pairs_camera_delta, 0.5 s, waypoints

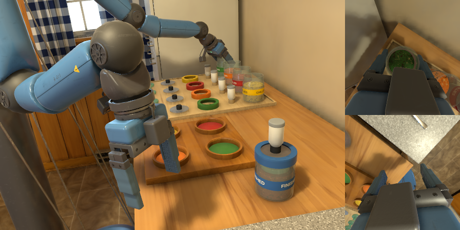R -30 111 476, 22 93 31, -57 38 -73, 94. L 261 -256 1383, 63 53 57, 50 29 -82, 77. Base. Camera 410, -10 -91 -39

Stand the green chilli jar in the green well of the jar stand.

R: position x=+0 y=+0 z=+0 | L: position x=-15 y=-78 z=-64 rotation rx=+0.4 ry=+2.6 rz=+1.0 grip=-9 | base forward=+0 left=+0 turn_left=+0.0
